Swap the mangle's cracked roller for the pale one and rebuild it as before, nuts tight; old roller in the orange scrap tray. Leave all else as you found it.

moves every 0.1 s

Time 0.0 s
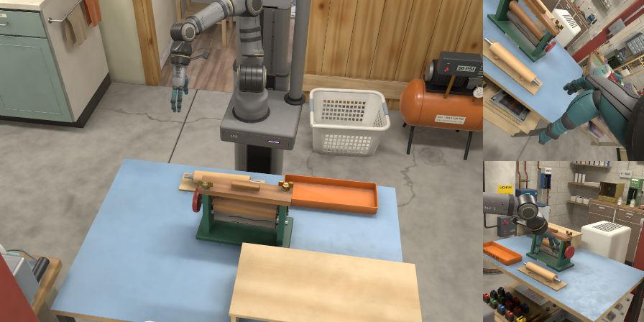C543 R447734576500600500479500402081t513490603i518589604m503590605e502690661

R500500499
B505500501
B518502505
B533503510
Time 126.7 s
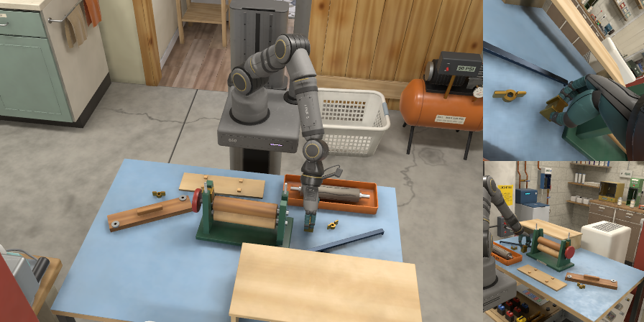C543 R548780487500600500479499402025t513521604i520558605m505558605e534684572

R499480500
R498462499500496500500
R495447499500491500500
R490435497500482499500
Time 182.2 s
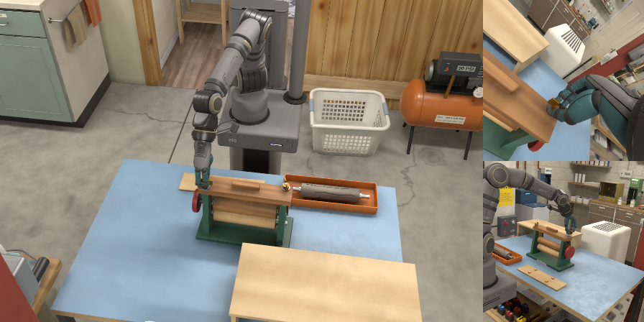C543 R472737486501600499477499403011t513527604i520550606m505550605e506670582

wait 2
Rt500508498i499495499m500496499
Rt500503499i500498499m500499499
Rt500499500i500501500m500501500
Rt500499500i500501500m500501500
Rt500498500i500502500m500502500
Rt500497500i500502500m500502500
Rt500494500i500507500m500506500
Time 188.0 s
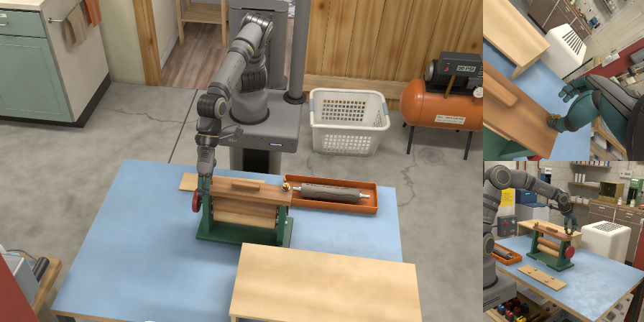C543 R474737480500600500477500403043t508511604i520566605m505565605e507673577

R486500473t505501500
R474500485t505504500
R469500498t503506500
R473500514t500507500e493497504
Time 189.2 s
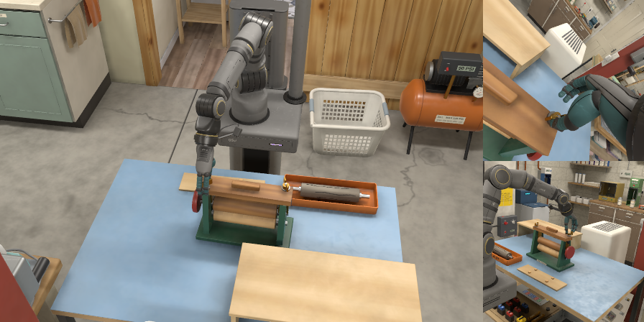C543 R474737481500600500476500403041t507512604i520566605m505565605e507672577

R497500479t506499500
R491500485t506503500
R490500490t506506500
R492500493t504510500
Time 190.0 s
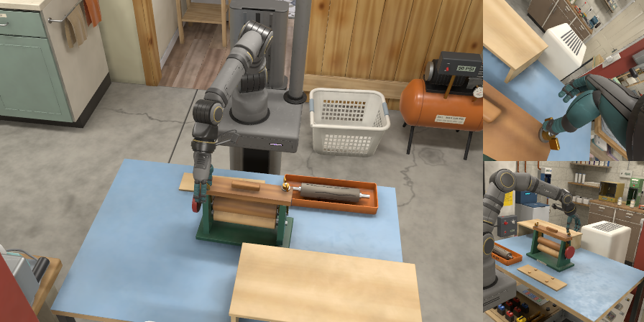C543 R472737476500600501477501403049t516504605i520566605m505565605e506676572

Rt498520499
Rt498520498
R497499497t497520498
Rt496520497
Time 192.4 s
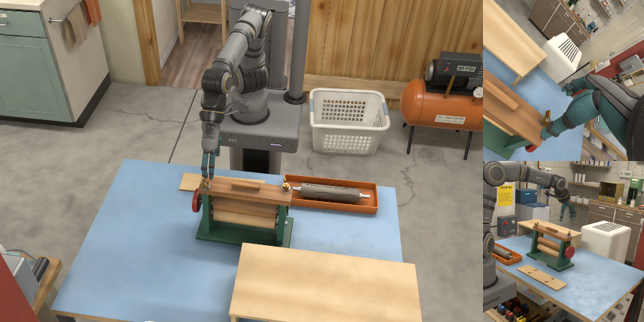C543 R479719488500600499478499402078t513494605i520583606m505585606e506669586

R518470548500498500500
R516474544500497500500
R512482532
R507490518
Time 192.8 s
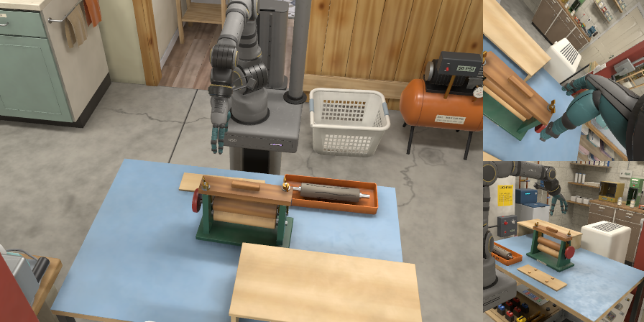C543 R484711502500600498481498402080t513493604i520585606m505586605e498665605

R503496506
R501499501501500500500
hold
hold
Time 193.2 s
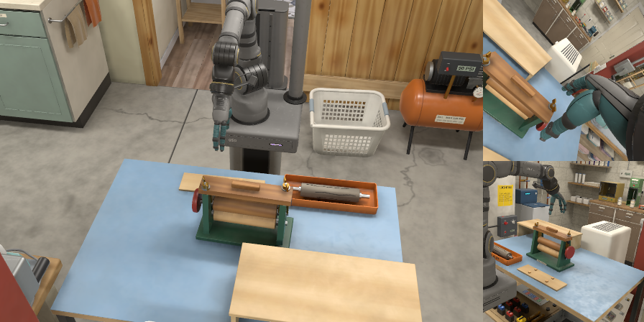C543 R484710502500600499481499402080t513493604i520585606m505586605e497665607

hold
hold
hold
hold
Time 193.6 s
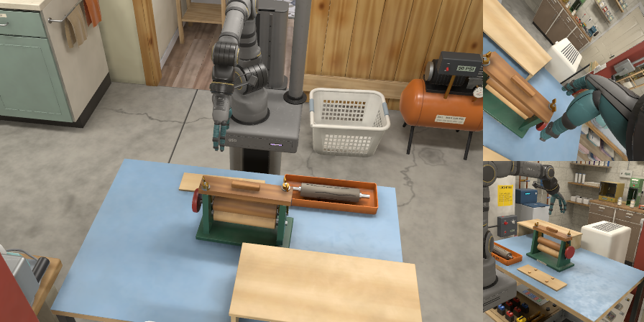C543 R484710502500600499481499402080t513493604i520585606m505586605e497665607

hold
hold
hold
hold
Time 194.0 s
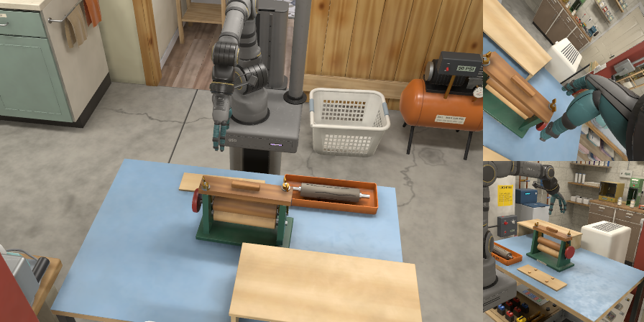C543 R484710502500600499481499402080t513493604i520585606m505586605e497665607

done
